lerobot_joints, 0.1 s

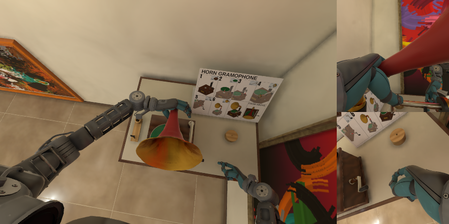R joints -18 26 -6 90 63 -60 28, 317 -209 78, -34 80 -50, 74 -10 -66, 0, tips 32 78 94, 29 110 122, 5 40 64, -10 38 58. L joints 10 28 -30 81 125 -56 -70, 451 58 257, -15 -82 -55, -56 53 -64, 61, tips 15 -6 125, 21 -82 124, 4 -81 123, -12 -82 120. Torso joints 721. Base. Head 24 69. Camera 211 23 939, 33 15 -93, 41 -91 0
{"right_j1.pos": -18.1, "right_j2.pos": 25.8, "right_j3.pos": -6.4, "right_j4.pos": 90.4, "right_j5.pos": 63.4, "right_j6.pos": -59.8, "right_j7.pos": 28.2, "right_grip.pos": 0, "right_thumb_x.pos": 32.4, "right_thumb_y.pos": 77.9, "right_thumb_z.pos": 94.1, "right_index_x.pos": 28.6, "right_index_y.pos": 109.7, "right_index_z.pos": 121.8, "right_middle_x.pos": 5.2, "right_middle_y.pos": 39.8, "right_middle_z.pos": 64.4, "right_ring_x.pos": -10.0, "right_ring_y.pos": 37.9, "right_ring_z.pos": 58.5, "left_j1.pos": 9.6, "left_j2.pos": 28.1, "left_j3.pos": -29.7, "left_j4.pos": 81.4, "left_j5.pos": 124.6, "left_j6.pos": -56.2, "left_j7.pos": -70.3, "left_grip.pos": 63, "left_thumb_x.pos": 14.9, "left_thumb_y.pos": -6.1, "left_thumb_z.pos": 124.6, "left_index_x.pos": 21.1, "left_index_y.pos": -82.4, "left_index_z.pos": 124.4, "left_middle_x.pos": 4.1, "left_middle_y.pos": -81.2, "left_middle_z.pos": 123.5, "left_ring_x.pos": -12.0, "left_ring_y.pos": -82.0, "left_ring_z.pos": 120.4, "t1.pos": 721.0, "forward.pos": 0.0, "left.pos": 0.0, "turn_left.pos": 0.0, "pan.pos": 24.1, "tilt.pos": 68.7}

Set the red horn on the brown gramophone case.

{"right_j1.pos": -18.2, "right_j2.pos": 25.8, "right_j3.pos": -6.4, "right_j4.pos": 90.4, "right_j5.pos": 63.4, "right_j6.pos": -59.8, "right_j7.pos": 28.2, "right_grip.pos": 0, "right_thumb_x.pos": 32.8, "right_thumb_y.pos": 77.9, "right_thumb_z.pos": 94.5, "right_index_x.pos": 28.6, "right_index_y.pos": 109.9, "right_index_z.pos": 121.7, "right_middle_x.pos": 5.2, "right_middle_y.pos": 39.8, "right_middle_z.pos": 64.3, "right_ring_x.pos": -10.0, "right_ring_y.pos": 37.9, "right_ring_z.pos": 58.4, "left_j1.pos": 9.6, "left_j2.pos": 27.9, "left_j3.pos": -29.7, "left_j4.pos": 81.3, "left_j5.pos": 124.7, "left_j6.pos": -56.3, "left_j7.pos": -70.3, "left_grip.pos": 68, "left_thumb_x.pos": 15.0, "left_thumb_y.pos": -5.9, "left_thumb_z.pos": 124.4, "left_index_x.pos": 21.1, "left_index_y.pos": -86.4, "left_index_z.pos": 125.5, "left_middle_x.pos": 4.0, "left_middle_y.pos": -86.5, "left_middle_z.pos": 125.3, "left_ring_x.pos": -12.0, "left_ring_y.pos": -86.6, "left_ring_z.pos": 121.7, "t1.pos": 720.9, "forward.pos": 0.1, "left.pos": 0.0, "turn_left.pos": 0.0, "pan.pos": 24.1, "tilt.pos": 68.7}
